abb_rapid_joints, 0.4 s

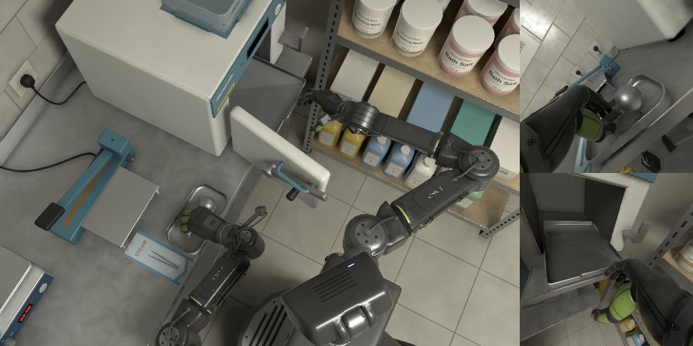R joints 85 124 -94 123 -113 38 -117, 318 -536 103, 34 24 -91, 71 -70 8, 72, tips 15 3 124, 22 91 126, 4 91 125, -13 91 122, -27 89 109. L joints 63 -5 -92 96 0 -100 80, 464 -129 29, 45 12 -89, -89 17 -42, 18, tips 16 -28 125, 22 -62 127, 4 -60 125, -13 -58 121, -28 -56 109. Torso joints 400. Camera 116 164 1553, 16 -31 -94, -89 -46 1
T_ROB_R: MoveAbsJ [85.1,123.9,-94.0,123.2,-113.2,38.0,-117.4], vmax, fine, tool0;
T_ROB_R: g_MoveTo 72.3;
T_ROB_R: Set_thumb [15.1,3.3,124.0];
T_ROB_R: Set_index [21.6,90.6,125.5];
T_ROB_R: Set_middle [3.5,90.6,125.4];
T_ROB_R: Set_ring [-12.5,90.6,121.6];
T_ROB_R: Set_little [-26.9,88.6,109.3];
T_ROB_L: MoveAbsJ [63.4,-4.6,-92.4,95.8,0.4,-100.0,80.4], vmax, fine, tool0;
T_ROB_L: g_MoveTo 17.8;
T_ROB_L: Set_thumb [15.9,-28.2,124.6];
T_ROB_L: Set_index [22.0,-61.6,126.7];
T_ROB_L: Set_middle [3.8,-60.4,125.2];
T_ROB_L: Set_ring [-12.5,-58.4,120.8];
T_ROB_L: Set_little [-28.1,-56.1,109.3];
Set_torso [400.2];

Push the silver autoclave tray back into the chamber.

T_ROB_R: MoveAbsJ [85.8,113.2,-93.3,117.5,-117.4,41.0,-110.8], vmax, fine, tool0;
T_ROB_R: g_MoveTo 72.4;
T_ROB_R: Set_thumb [15.1,3.5,124.0];
T_ROB_R: Set_index [21.6,91.1,125.6];
T_ROB_R: Set_middle [3.6,90.7,125.4];
T_ROB_R: Set_ring [-12.5,91.3,121.2];
T_ROB_R: Set_little [-28.5,91.9,108.4];
T_ROB_L: MoveAbsJ [65.1,-5.5,-90.1,99.3,2.0,-104.3,78.6], vmax, fine, tool0;
T_ROB_L: g_MoveTo 43.1;
T_ROB_L: Set_thumb [14.6,-18.0,124.7];
T_ROB_L: Set_index [20.8,-75.3,125.6];
T_ROB_L: Set_middle [3.7,-75.5,125.3];
T_ROB_L: Set_ring [-12.5,-75.4,121.8];
T_ROB_L: Set_little [-27.4,-78.5,108.8];
